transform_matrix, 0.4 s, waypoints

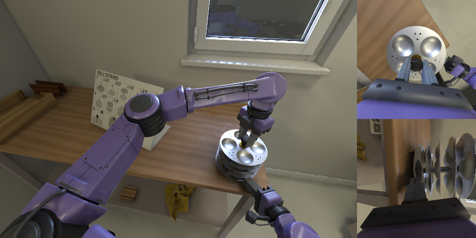R 492 -74 851, 72 61 -32, 24 21 95, 4. L 559 -16 994, 0 0 -100, -60 -80 0, 30. Base. Head 27 41. Camera 125 38 1412, 67 34 -66, 45 -89 0
right matrix: -0.647 0.244 0.722 0.492 0.763 0.207 0.613 -0.074 0.001 0.947 -0.320 0.851; gripper: 0.004
left matrix: 0.803 -0.596 0.000 0.559 -0.596 -0.803 -0.004 -0.016 0.003 0.004 -1.000 0.994; gripper: 0.030
base: 0.000 0.000 0.000
head: 0.469 0.722

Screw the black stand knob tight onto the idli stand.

right matrix: -0.646 0.248 0.722 0.492 0.764 0.211 0.610 -0.074 -0.001 0.945 -0.326 0.851; gripper: 0.000
left matrix: 0.260 -0.966 0.005 0.559 -0.966 -0.260 0.000 -0.017 0.002 -0.005 -1.000 0.993; gripper: 0.001
base: 0.000 0.000 0.001
